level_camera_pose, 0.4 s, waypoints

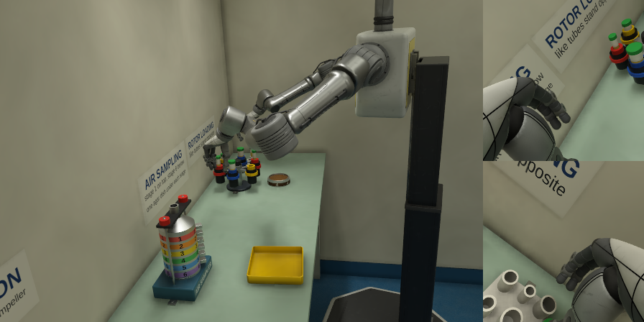R -14 609 2072, -1 100 0, -98 -1 19, 49, tips 13 18 134, 26 84 136, 7 83 135, -11 43 71. L -127 537 1462, 0 100 1, 74 0 -67, 49, tips 13 -18 134, 25 -83 135, 7 -84 136, -11 -43 71. Base. Camera 1589, -3 33 94, 100 8 0
R496652768499600500402499519049t500500500i500500500m500500500r500500500 L468634616500600501574500433049t500500500i500500500m500500500r500500500 B500500500

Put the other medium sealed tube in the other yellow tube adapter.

R502659773500600500402500519049
